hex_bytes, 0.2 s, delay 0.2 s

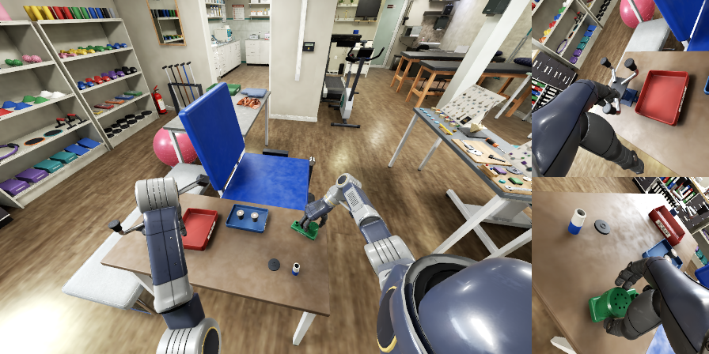R 200 690 482, 0 100 0, -97 0 -23, 52, tips 15 13 124, 24 80 125, 6 80 126, -10 41 66, -22 39 60. L -275 479 361, 0 100 0, 65 0 -76, 96, tips 15 12 123, 21 -106 124, 4 -106 125, -13 -107 122, -28 -104 102. Base. Camera 1557, 0 65 76, 100 0 0

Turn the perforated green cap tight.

7FA7FB7F97FA7FE76073F8008008008008008008008008008008008008008008007FE7FB802800800800000800800800800800800800800800800800800800800800800800800
